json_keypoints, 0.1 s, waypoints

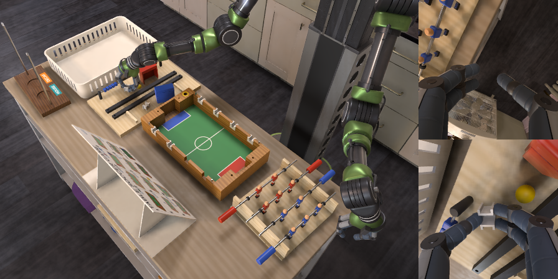R 605 -585 907, 14 -19 -97, -58 78 -24, 14, tips 0 -16 144, 12 15 146, -12 15 147. L 537 523 1021, -1 -10 -100, -41 91 -9, 23, tips 0 21 145, 12 -20 147, -12 -20 147. Base. Camera 1171 553 2056, -43 -45 -78, -73 68 1
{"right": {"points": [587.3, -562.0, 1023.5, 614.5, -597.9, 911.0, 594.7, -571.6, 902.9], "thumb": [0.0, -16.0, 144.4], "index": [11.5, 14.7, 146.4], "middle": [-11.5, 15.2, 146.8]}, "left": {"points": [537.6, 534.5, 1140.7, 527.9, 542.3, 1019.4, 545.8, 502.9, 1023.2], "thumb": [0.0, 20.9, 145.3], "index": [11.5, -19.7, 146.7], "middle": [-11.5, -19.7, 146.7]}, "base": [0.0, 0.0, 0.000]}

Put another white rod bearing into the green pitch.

{"right": {"points": [594.6, -513.7, 1062.7, 617.8, -544.4, 948.6, 606.0, -528.7, 943.7], "thumb": [0.0, -7.0, 141.4], "index": [11.5, 6.8, 143.4], "middle": [-11.5, 5.2, 142.8]}, "left": {"points": [537.5, 535.6, 1140.3, 527.6, 543.2, 1019.0, 546.0, 503.7, 1022.9], "thumb": [0.0, 20.7, 145.9], "index": [11.5, -20.0, 146.8], "middle": [-11.5, -20.0, 146.8]}, "base": [0.1, 0.1, 0.000]}
